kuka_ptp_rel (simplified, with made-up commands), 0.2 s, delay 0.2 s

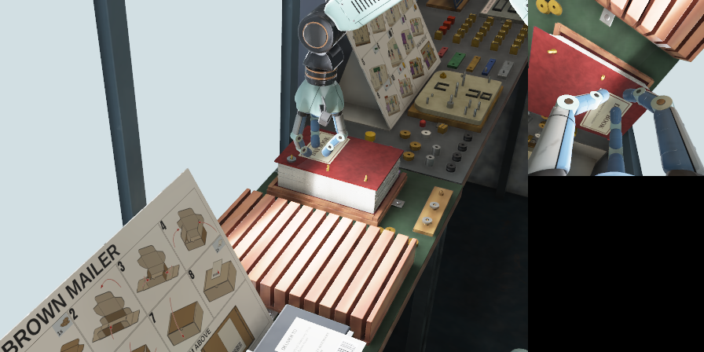R joints -14 30 93 -2 48 1, 503 129 118, 0 1 -100, 97 25 1, 25, tips 0 -20 146, 18 10 147, -18 10 146. Torso joints 259. Base. Camera -257 1131 894, 55 -62 -56, -74 -67 0

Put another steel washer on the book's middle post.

PTP_REL {A1 1.79, A2 -5.25, A3 9.77, A4 0.19, A5 -4.57, A6 -1.79}
GRIP(25.8)
SET_index({index_x 1.2, index_y 0.0, index_z 0.0})
